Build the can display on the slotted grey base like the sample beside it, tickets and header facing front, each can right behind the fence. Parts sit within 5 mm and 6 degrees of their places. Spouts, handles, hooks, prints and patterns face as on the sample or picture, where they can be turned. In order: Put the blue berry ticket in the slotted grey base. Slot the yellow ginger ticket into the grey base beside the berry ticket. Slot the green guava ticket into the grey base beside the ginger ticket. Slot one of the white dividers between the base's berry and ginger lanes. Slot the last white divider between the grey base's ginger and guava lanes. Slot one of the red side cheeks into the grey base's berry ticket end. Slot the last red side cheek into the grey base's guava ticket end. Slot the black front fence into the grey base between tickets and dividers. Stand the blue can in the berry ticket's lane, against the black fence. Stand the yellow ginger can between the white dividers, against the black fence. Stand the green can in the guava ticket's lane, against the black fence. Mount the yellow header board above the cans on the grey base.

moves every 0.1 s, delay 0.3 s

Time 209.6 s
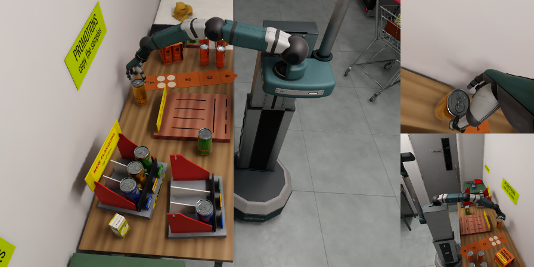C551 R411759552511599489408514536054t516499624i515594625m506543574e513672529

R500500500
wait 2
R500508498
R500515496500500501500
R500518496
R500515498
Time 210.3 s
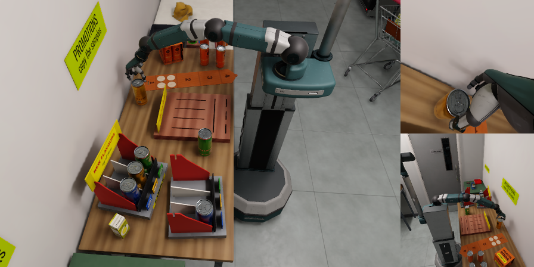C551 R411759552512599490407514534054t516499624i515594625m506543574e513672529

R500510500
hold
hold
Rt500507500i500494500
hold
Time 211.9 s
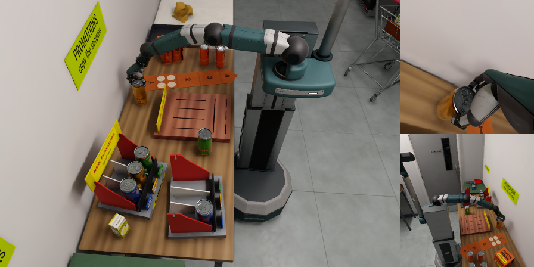C551 R411766551511599490407513534042t515507624i516585625m506543571e512677529

R500499500
R500493500m500500497
R501486500
R503477499m500500497
R508469497
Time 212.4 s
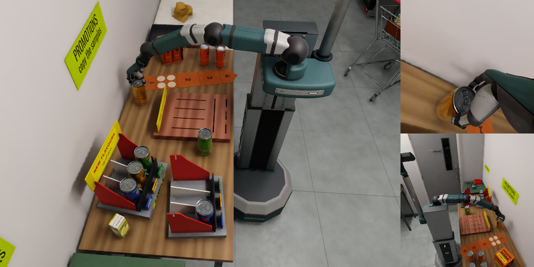C551 R411766551511599490407513534042t515507624i516584625m506544567e512677529

R515459495500499500500
R520451493m500501498
R523446492
R525446491
R526445491
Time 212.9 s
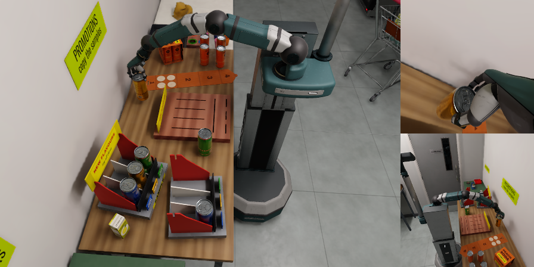C551 R415753549511599491407513533042t515508624i516585626m506544564e514663528

R527445491
R527445490500499499500
R527446490
R526447490
R526449491
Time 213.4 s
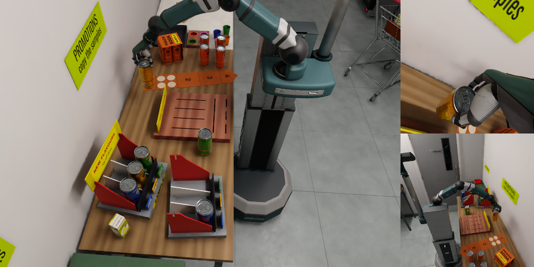C551 R429724544511599491406513533042t515508624i516585626m506545563e529630524

R524456492
R520464493500499500500
R514474494
R509482496
R505491498
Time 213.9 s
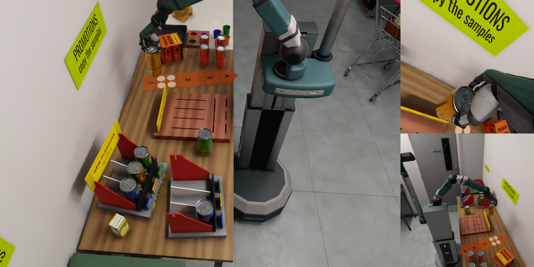C551 R441703540511599491406513532042t515508624i516585626m506545563e542616520

hold
hold
hold
B502500501
R501497500 B508500504
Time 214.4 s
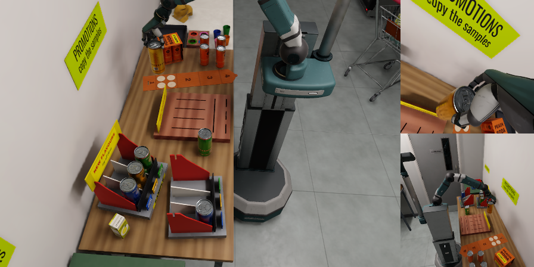C551 R444697539511599491406513531042t516508624i516585626m506545563e548612518

B516500509
B525500515
B534501521
B542501526
R501498497 B549502529
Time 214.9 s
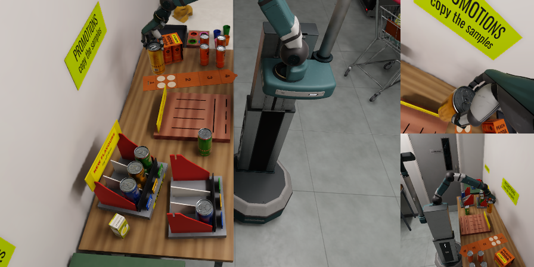C551 R443697531511599491406513530042t515508624i516585626m506545563e547612512

B555502531
B561502534
B566503535
B570503539
B573503539
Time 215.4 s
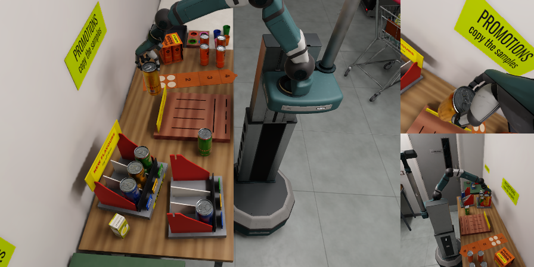C551 R442698494512599492403513521042t515508624i516585626m506545563e548612488

B574503538
B575503539
B574503539
Rt503525497i501475496 B572503537
B569503536
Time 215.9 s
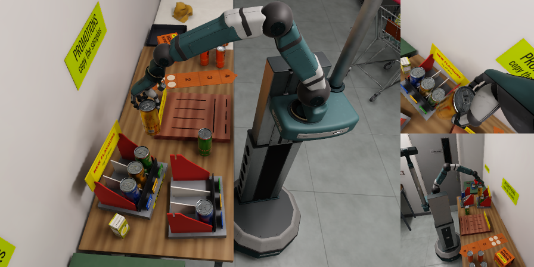C551 R448698430513599494401513506042t515508624i516585626m506545563e554612437

B565503534
B561502531
B555502527
B548502524
R500497502 B541501522
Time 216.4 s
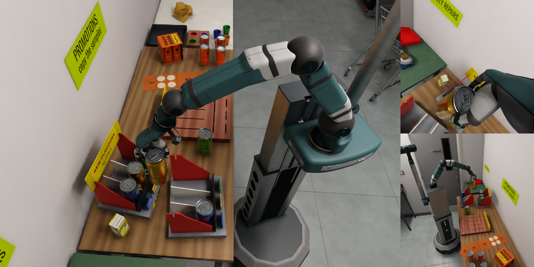C551 R460698381514599496401513494042t517508624i515585625m506545563e563612404

B533501516
Rt499525497 B525501512
R500497502 B516501509
B508501503
B504501496
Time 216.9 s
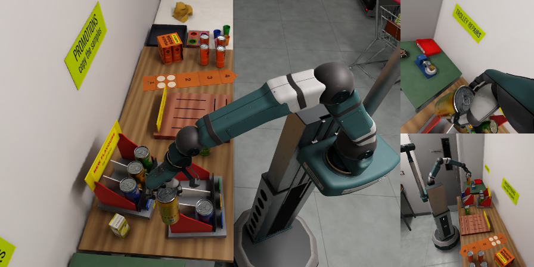C551 R471697348514599497402513486042t517508624i515585625m506545563e573612378

B507500487
B514500476
B521500464
R501497498 B527499453
B532499442
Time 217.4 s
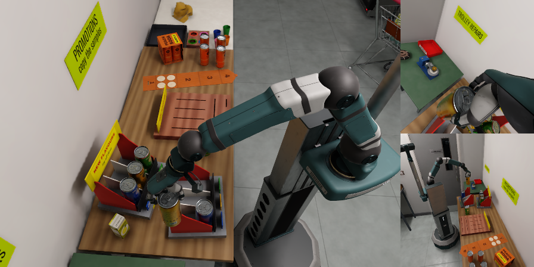C551 R472697348514599496402513489042t515508624i515585625m506545563e575612372

R500498502 B537498433
B541497425
B545497419
R500497500 B547496417
B549496414
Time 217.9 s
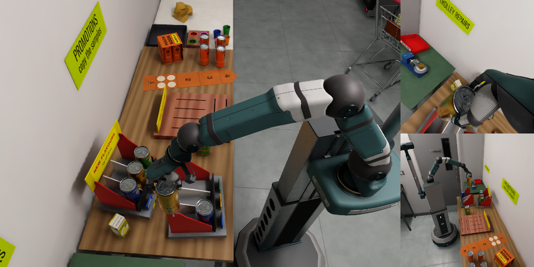C551 R470698359513599494401513506042t515508624i515585625m506545563e576612367

B550496412
B550496414
R501497500500500500500 B548496415
B547496418
B544496424
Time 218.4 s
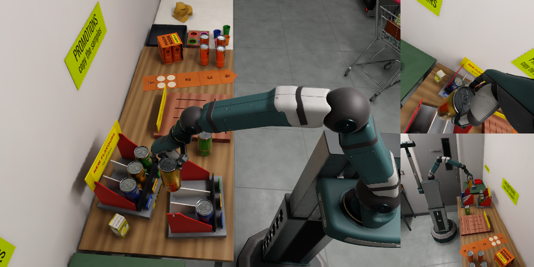C551 R471697379511599491407513534042t515508624i515585625m506545563e574612356

R500498500 B540496431
B536497440
B531498450
B526498460
B519498468
